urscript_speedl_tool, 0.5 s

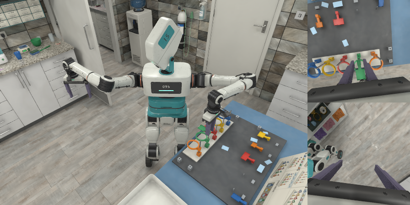R -557 844 1115, 0 100 0, -100 0 8, 128. L 291 910 804, 2 100 -1, -70 0 -71, 34. Base. Camera 1079, -3 64 77, 100 5 0

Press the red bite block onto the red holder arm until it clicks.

speedl(in_tool([0.000, 0.000, 0.000, 0.00, 0.00, 0.00]), a=5) # right
rq_move(0) # right
speedl(in_tool([0.137, -0.044, -0.010, 0.00, 0.03, 0.00]), a=5) # left
rq_move(186) # left
set_base([0.000, 0.000, 0.000])
